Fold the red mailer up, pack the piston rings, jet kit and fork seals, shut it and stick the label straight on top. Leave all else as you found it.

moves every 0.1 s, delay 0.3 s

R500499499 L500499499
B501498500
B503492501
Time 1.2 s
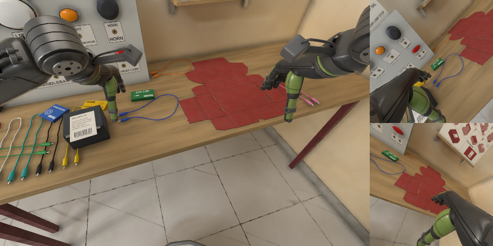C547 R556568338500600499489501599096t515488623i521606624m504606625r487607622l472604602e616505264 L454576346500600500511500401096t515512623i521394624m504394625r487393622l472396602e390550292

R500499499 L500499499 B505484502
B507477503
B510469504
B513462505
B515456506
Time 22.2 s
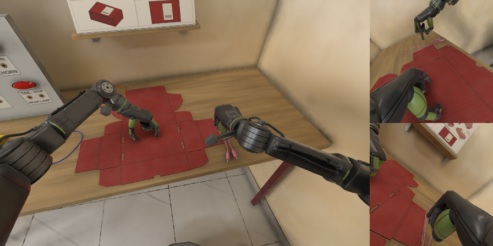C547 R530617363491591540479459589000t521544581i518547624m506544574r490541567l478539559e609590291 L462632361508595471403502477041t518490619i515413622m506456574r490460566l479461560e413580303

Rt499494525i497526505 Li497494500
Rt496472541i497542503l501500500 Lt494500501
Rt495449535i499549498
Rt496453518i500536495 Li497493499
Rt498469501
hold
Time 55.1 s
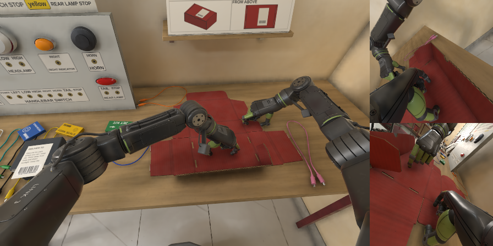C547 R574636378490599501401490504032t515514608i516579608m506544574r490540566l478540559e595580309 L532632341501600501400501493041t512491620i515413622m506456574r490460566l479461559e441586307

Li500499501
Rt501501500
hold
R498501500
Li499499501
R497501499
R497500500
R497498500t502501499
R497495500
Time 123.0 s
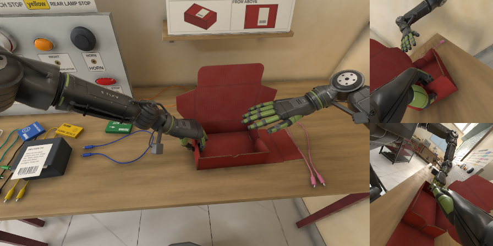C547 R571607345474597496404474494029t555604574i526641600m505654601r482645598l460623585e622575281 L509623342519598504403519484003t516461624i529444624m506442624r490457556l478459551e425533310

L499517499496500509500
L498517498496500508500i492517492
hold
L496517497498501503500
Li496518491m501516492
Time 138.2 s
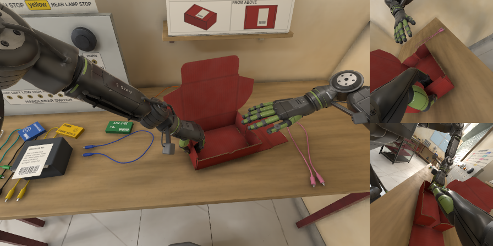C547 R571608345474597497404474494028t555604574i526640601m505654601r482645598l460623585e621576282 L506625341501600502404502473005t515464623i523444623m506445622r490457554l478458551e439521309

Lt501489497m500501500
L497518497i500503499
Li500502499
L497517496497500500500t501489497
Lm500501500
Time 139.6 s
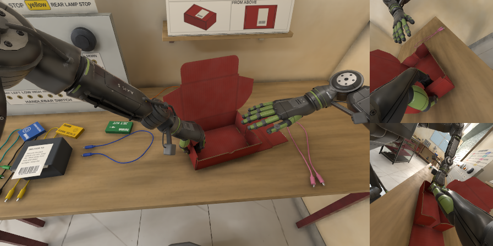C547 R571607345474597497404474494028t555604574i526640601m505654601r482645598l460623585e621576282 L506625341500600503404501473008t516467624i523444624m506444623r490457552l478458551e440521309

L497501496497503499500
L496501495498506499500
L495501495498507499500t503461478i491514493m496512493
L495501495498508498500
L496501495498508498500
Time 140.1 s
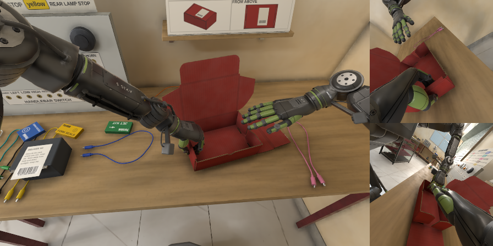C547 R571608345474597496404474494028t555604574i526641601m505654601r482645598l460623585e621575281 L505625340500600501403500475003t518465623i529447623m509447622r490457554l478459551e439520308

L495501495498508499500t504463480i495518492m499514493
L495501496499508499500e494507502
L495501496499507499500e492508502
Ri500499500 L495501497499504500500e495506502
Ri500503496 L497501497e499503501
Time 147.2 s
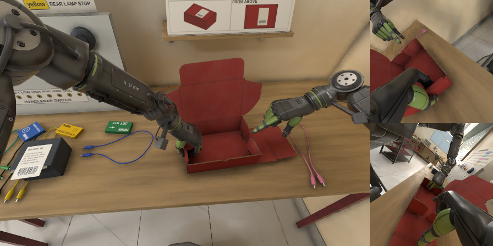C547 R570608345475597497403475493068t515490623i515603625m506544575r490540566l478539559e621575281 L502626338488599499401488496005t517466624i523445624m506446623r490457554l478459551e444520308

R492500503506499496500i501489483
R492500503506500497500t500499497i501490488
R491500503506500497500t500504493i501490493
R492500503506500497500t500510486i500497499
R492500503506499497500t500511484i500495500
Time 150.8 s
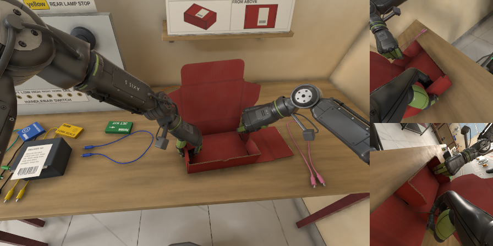C547 R558622358496595532401500486000t518538606i519552606m506544563r490541557l478541551e617582284 L502626338488599499401488497005t517466625i523446624m506447622r490457554l478459551e444520308

hold
R499503498501500500500 L498500498499499498500
R500506497 L497499498499498496500
R500507496501500500500 L497499499499498495500m500502500e482509503
R500508496 L496498499500498495500i499504498m500501500
R500509497 L496497499500497495500
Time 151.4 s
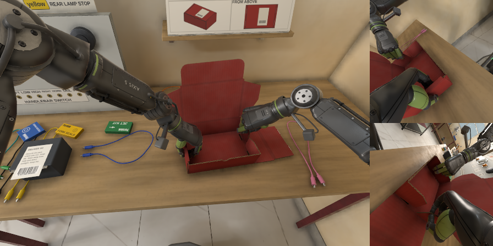C547 R558623358496594532401500486000t518538606i519552606m506545563r490543556l478542551e617582284 L502626338489599499401489496005t517467625i523446624m506447622r490457554l478459551e444520308

R500507498 L498497500500497494500t501483494e482510502
R500505498
L499498500i500503499
hold
hold
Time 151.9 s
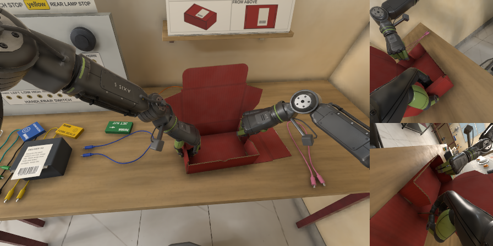C547 R558625357495594533401500486000t517538605i519552606m506545563r490543556l478542551e617583283 L501626338495600499400495494005t517468625i523447623m506448622r490456555l478459551e436523309

R500504499
R500506499
R500507499
R500508499
hold
R501508499
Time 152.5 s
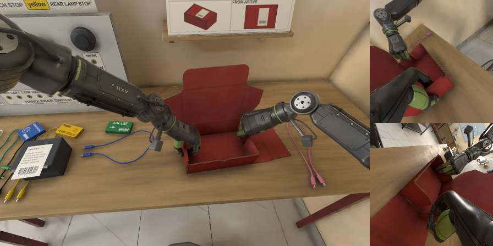C547 R558626357495594534401500486000t517538605i519552606m506545563r490543556l478542551e617583283 L501625338496600499400496493006t517468625i523447624m506448622r490456556l478459551e435523309

hold
R500508499
Rt503507498
hold
hold
L498498499500498495500
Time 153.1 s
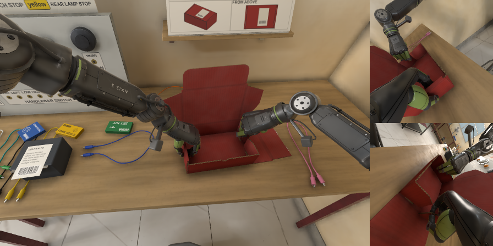C547 R558626357495594534401500486000t517538604i519553606m506545563r490543556l478542551e617583283 L501625338496600499400496493006t517468625i523447624m506448622r490456556l478459551e436524309

R501508499 L496497498500497491500i499502499e469515500
R500508499 L495497498500496490500e464520499
L495497498500496489500i499503499e467519497
R500508498 L495498498501496489500t501483495i499505499m499504499e470519496
R501508499 L495498498501496490500m499505498e470521495
R500508499 L495498498500496490500i499507498e470523494
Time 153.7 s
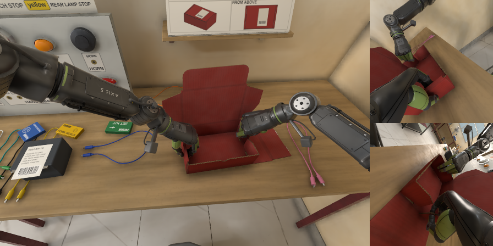C547 R558627357495594534401500486000t517537604i519552606m506545563r490543556l478542551e617583283 L501625338505600500401505490005t517467625i523446624m506447623r490456556l478459551e426528309

R500508498 L495498498500497490500i499508497m500508496e472523493
L496498498500498493500
L497499498
R500509499
hold
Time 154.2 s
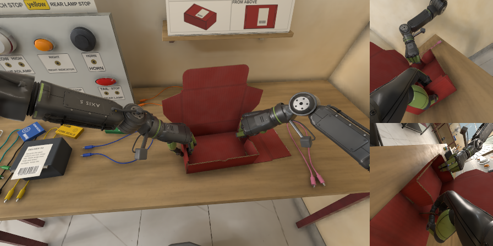C547 R558627357495594534401500486000t517537604i519552606m506545562r490543556l478542551e617583283 L500624338522597503404522485005t517465625i523445625m506445624r490456556l478459551e412538306

Rt502508497i501493497 L498500498t502481493i498509496m499510494
L498502498t503474489i497513494m499513492
L498505498t503473489m499514492
L498507498
L498510498t503473489m497514492
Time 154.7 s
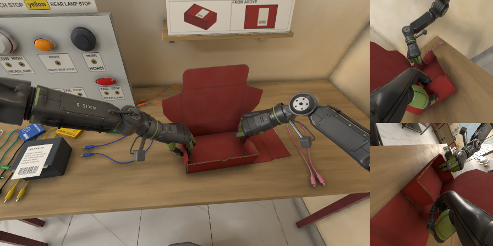C547 R558627357495594534401500486000t517537604i519552606m506546562r490543556l478542551e617584283 L500624338524597504404524484005t517466625i523446625m506445624r490456557l478459551e411539306

R501509499 L498513498
L498515498t501471488i498512495m498510495
R500510499 L498517498
L498519498
L498519498496499502500
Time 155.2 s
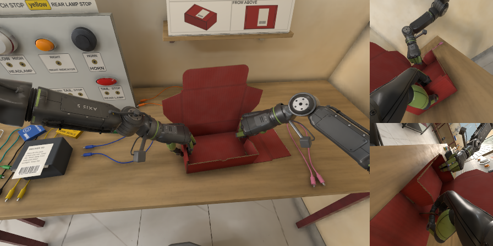C547 R558627358495594534401500486000t516538604i519552606m506546562r490543556l478542551e617584283 L500624338525597505404525485004t517466625i523446625m503446624r490456556l478459551e411540307

R501510500 L499519498495499504500
R501511500499500500500 L499520498495500505500
L499520498495500507500
L500520498495499508500
L500520498495499508500
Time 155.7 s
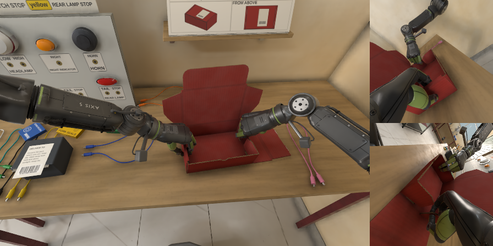C547 R558628358495594534401500486000t516538604i519553606m506546562r490543556l478542551e617584284 L500624339522598505404522485004t517465625i524446625m505446624r490456556l478459551e413538308

L499520497495500507500
R501511500 L499521497495501506500
hold
R501512500
hold
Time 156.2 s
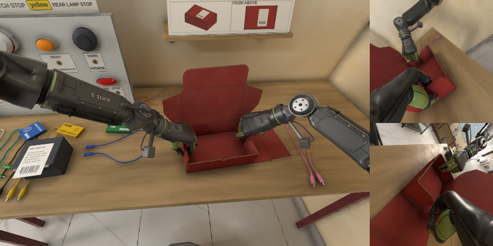C547 R558628358495594535401500486000t516538604i519553606m506546562r490543556l478542551e617584284 L500624339509599504402510483004t517465625i524446625m505446624r490457554l478459551e423529310

hold
L498517498
L498512498
L498508498497500501500
L498506498
R501511499 L499504498
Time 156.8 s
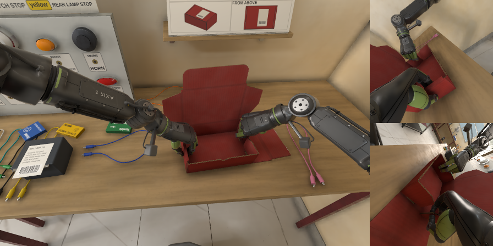C547 R558628358495594535401500486000t516538604i519553606m506546561r490543556l478542551e617584284 L500624339507600502402507484003t517465625i524446625m505446623r490457554l478459551e426528310

L499503498
hold
L499503498
L499502498
hold
hold
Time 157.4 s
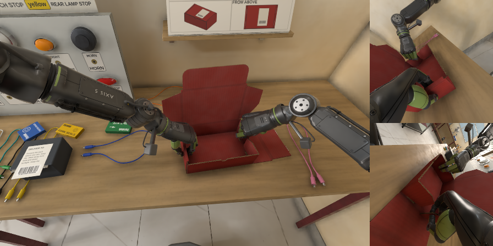C547 R558628357495594535401500486000t516538604i519552606m506546561r490543556l478542551e618584282 L500624338506600501402506483004t517464625i524446625m505446624r490457556l478459551e426527309

L499500499t501486495i498506498m500505498
L499501499t500501500i500501500m500501500
L499501498t500502500i500498500m500498500
R501510499 L499500498t500504500i500496500m500496500
Lt500504500i500496500m500496500
L499500500t500503500
hold
Li500500499m500500499
hold
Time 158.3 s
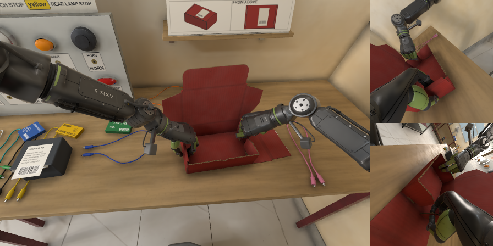C547 R558628357495594535401500486000t516538604i519552606m506546561r490543556l478542551e618584282 L500624338506600500402506483013t517469625i524441625m505441625r490457556l478459551e426526308

hold
hold
L499499499500500497500t498493500i500498500m501497501r500503510l501502509
L498499499501500493500
R500510499 L497499499501500492500
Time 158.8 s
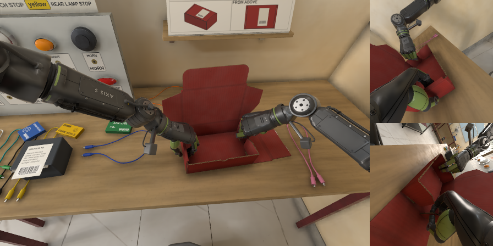C547 R558628357495594535401500486000t516538604i519552606m506546561r490543556l478542551e618584282 L500624338506600500402506483015t517470625i524440625m505440624r490457556l478459551e426526308

L497501500501501492500t500494498i499502500m500502500
L498502500501501492500t502484494i498509498m499508497r500500499l501500498
L498501500501500493500t504473488i498515495m499513494r500500497
L498501500500500494500t504471486i498515494m499513494r500500497
L499500501500500496500t504472487r500500497l501500497
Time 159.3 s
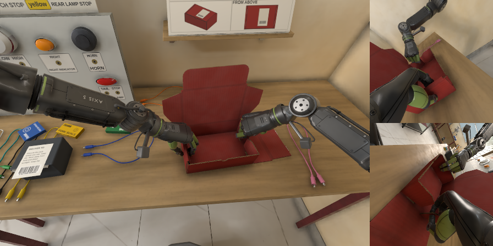C547 R558628357495594535401500486000t516538604i519552606m506546561r490543556l478542551e618584283 L500623338518598502403518485013t515465625i524437625m506437625r490460565l478461560e417533308

L499500501500500498500
Lr500500497
Lt503473487i498512495l500500498
Lr500499497l500500498
hold
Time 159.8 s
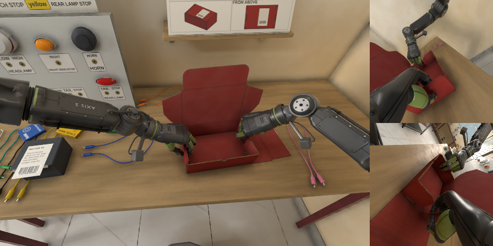C547 R558628357495594535401500486000t516538604i519552606m506546561r490543556l478542551e618584282 L499623337525597504404525485004t515461623i523442624m505442623r490459561l479461556e411539306

Lr500499497l500499498
Lt503476489i498510496m500509496
L500503500t502480491i498508497m500507497r500499498l500499498
L501506500t502483493m500506498l500499499
L500508500t501485495i499507498m500504499l500499499
L500511500t501486495i499506498
L500514500t501487496m500503499
R501511500 L500516500i500504499
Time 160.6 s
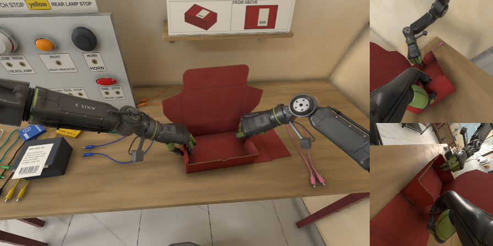C547 R558628357495594535401500486000t516538604i519552606m506546561r490543556l478542551e618584283 L499624338525597504404525485005t515461623i523442624m506442624r490456557l478459551e410540306

L500517500t501488496r500501499
L500518500
L500519500i499503499
hold
R502512500 Lt500489496
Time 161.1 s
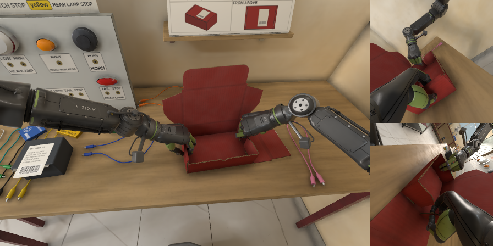C547 R558628358495594535401500486000t516538604i519552606m506546561r490543556l478542551e618584284 L500624338525597506404526486005t516462624i524441625m506441624r490456557l478459551e410541307

L500519500
hold
L500520500
hold
Lm500502499
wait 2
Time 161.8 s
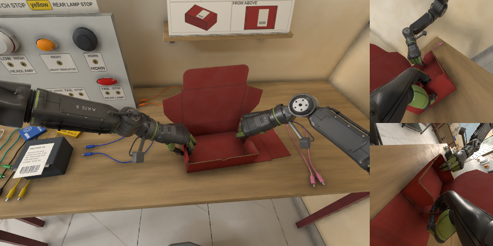C547 R558628358495594535401500486000t516538604i519552606m506546561r490543556l478542551e618584284 L500624339525597507404526486005t516462623i523441625m506442624r490456556l478459551e410541307

hold
L501519500495499503500
L501519500495499505500
L501520500495500505500
L501520500495500504500
L501520499495500504500
L501520499495500504500
L501520499495500503500
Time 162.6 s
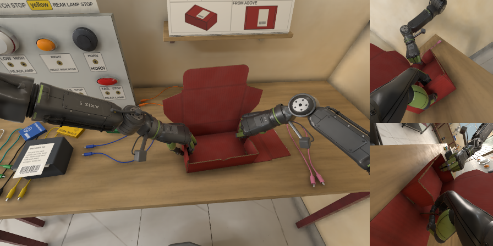C547 R558628358495594535401500486000t516538604i519552606m506546561r490543556l478542551e618584284 L500624339520598506403521486005t516462623i523442625m506441624r490456555l478459551e414537308

hold
hold
hold
hold
hold
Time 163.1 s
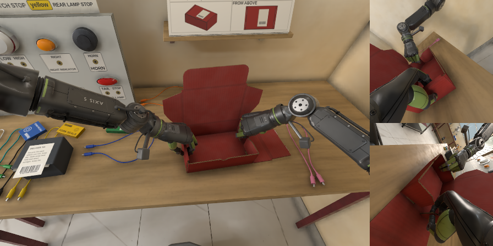C547 R558628358495594535401500486000t516538604i519552606m506546561r490543556l478542551e618584284 L500624339516599506402517486005t517462623i523442624m506442624r490457554l478459551e417534309

L500521499
hold
L500522499
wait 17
L500521499t501479492i499508497m500507497r500501502l500500501
L500520499t503467483i498515494m499513493r500501503
L500519499t504462479i497517493m499515492r500501502
Lr500500502l501500500
Li497517492m500515492
L501518499t504463478
Lr499500501
hold
hold
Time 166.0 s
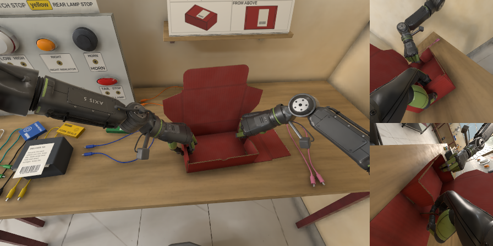C547 R558628358495594535401500486000t516538604i519552606m506546561r490543556l478542551e618584284 L500624339516599505402517486003t517460623i523442624m504442623r490457555l478459551e418534309

hold
L501516499t503469484i498513494m502512494
L501511500t502475489i498510496m502509496
L501507500t501479491i499508497m502507497
L501504500t501482493i499507498m501506498
L501503500t501484494i499506498m501505498
L501502500t500486495i499505498m500504498
Lt500487495
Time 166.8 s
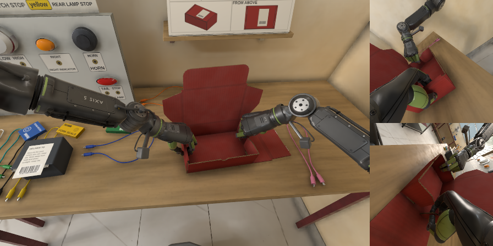C547 R558628358495594535401500486000t516538604i519552606m506546561r490543556l478542551e618584283 L500624338516599504402516486004t517461623i523442625m505442624r489456555l478459551e418533308

R501511500 L501501500i500504498m500504498
Lt500488495m500503498
Lt500488496
Lt501489496i499504499
Lm500503499
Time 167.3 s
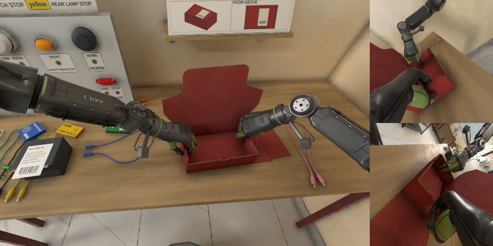C547 R558628357495594535401500486000t516538604i519552606m506546561r490543556l478542551e618584283 L499624338516599503402516485005t516461624i523441625m506441624r489457555l478459551e418533308

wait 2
R500503501
R501506501497500499500
R500505501496501499500
R500503500496501499500
R500502501497500499500
R500500501497500500500
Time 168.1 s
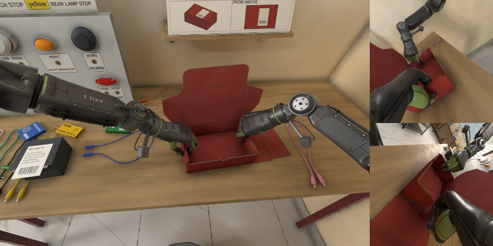C547 R558628357495594533401500486000t516538604i519552606m506546561r490543556l478542551e617584283 L499624338516599502402516485005t517461624i523441625m506441624r489457555l478459551e418533307

hold
hold
hold
R500500500499500499500
R500499501498500499500
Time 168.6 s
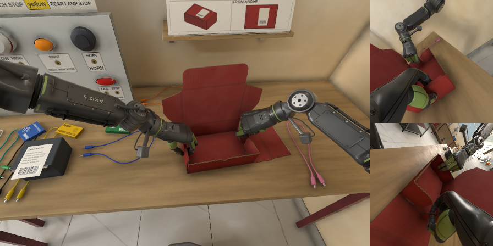C547 R558627357496596529401500486000t516538604i519552607m506546562r490543556l478542551e616584285 L500623338516599502402516485005t517461624i523441625m506441624r489457555l478459551e417532307

R499499502497500499500
R499499502
hold
R500500499499501500500
hold
hold
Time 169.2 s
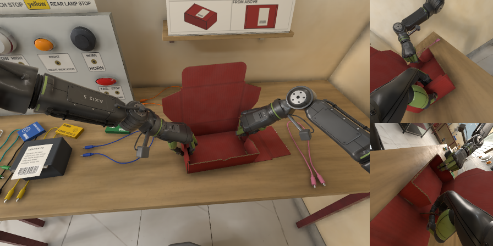C547 R558627358497596526401500486000t516538604i519552607m506546562r490543556l478542551e615584286 L500624338516599502402516485005t517461624i523441625m506441624r489457555l478459551e417532307

L499502499t502487495i499506498m500505498
L499504499t503481493i499509497m499508497
L499507498t503480492
L499510498t502479492
L499512498
L499515498t500480492
